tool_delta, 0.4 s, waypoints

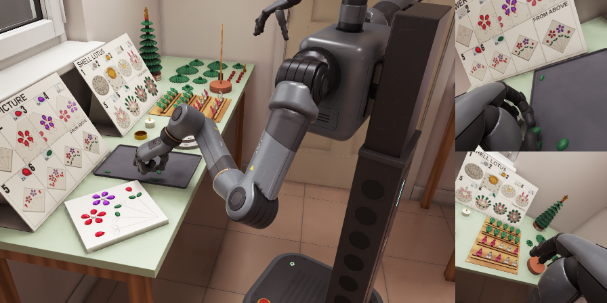R 170 359 1471, 0 100 -1, -83 0 55, 96, tips 17 -13 122, 29 106 123, 6 107 125, -18 107 121. L -212 664 1008, -4 99 14, 97 1 24, 0, tips 17 -34 107, 25 -56 108, 6 -44 71, -13 -41 63. Camera 1455, 1 50 86, 100 -3 0

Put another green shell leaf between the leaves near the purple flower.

R500500500t500500500 L419443486502500490501t500499499i500500499m500500500r500500500
